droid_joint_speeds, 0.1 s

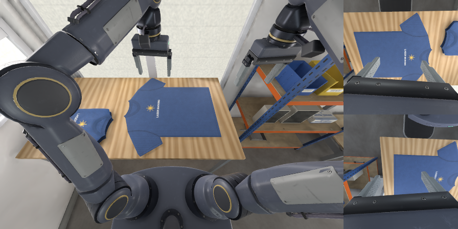R joints -12 3 2 73 -20 108 1, 371 -274 493, 0 0 -100, -12 99 0, 100. L joints -35 28 -2 58 -17 106 25, 449 65 473, 0 0 -100, 10 99 0, 101. Torso joints 550. Base. Head 0 54. Camera 45 -1 754, 58 0 -81, 0 -100 0

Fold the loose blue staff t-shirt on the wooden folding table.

[0.15, 0.08, -0.09, 0.29, 0.03, -0.38, -0.56, 0.14, 0.27, -0.16, 0.03, 0.46, -0.03, -0.36, -0.61, 0.12, 0.000, 0.000, 0.000, 0.00, 0.00, 0.00]
